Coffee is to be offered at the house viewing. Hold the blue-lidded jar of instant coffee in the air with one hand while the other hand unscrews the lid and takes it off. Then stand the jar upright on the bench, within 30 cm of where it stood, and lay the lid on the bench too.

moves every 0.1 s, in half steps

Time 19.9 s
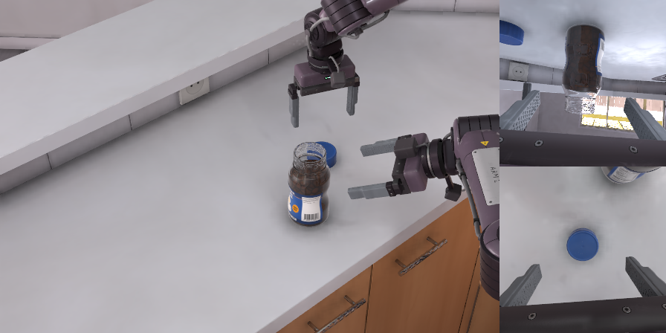C541 R525736551500600500404500471110e600645558 L536730504413541527470500404110e577684409

done
